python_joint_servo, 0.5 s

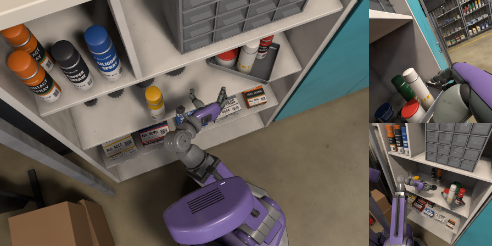R joints -76 131 11 -74 -102 125, 357 348 270, 81 41 -42, 45 -89 0, 91, tips 15 -6 122, 21 100 120, 4 101 123, -13 102 119, -28 99 100. Torso joints 422. Camera -100 214 1513, 25 13 -96, 41 -91 -1
arm.servo_j([-1.327, 2.280, 0.011, -1.296, -1.780, 2.181])
arm.gripper.move(0.091)
arm.move_thumb(0.015, -0.006, 0.122)
arm.move_index(0.021, 0.100, 0.120)
arm.move_middle(0.004, 0.101, 0.123)
arm.move_ring(-0.013, 0.102, 0.119)
arm.move_little(-0.028, 0.099, 0.100)
torso.move(0.422)

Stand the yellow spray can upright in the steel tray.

arm.servo_j([-1.561, 2.154, 0.010, -1.315, -1.806, 2.327])
